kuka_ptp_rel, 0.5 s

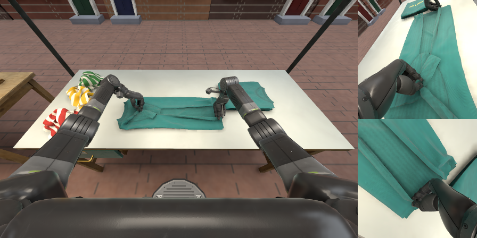R joints 53 18 -37 50 40 -96 6, 516 -247 827, -66 -9 -74, 74 10 -67, 0, tips 15 38 126, 23 53 126, 5 52 126, -12 47 122, -27 49 109. L joints 56 23 -35 38 74 -79 -58, 573 254 842, -23 -2 -97, -51 85 10, 0, tips 14 -37 125, 22 -52 126, 2 -50 125, -13 -47 122, -28 -49 109. Torso joints 352. Base. Head 0 54. Camera 70 1 1434, 58 0 -81, 0 -100 0

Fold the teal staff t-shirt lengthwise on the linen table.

L: PTP_REL {A1 -0.79, A2 0.42, A3 0.07, A4 1.70, A5 -0.01, A6 -0.04, A7 0.90}
L: GRIP(0.3)
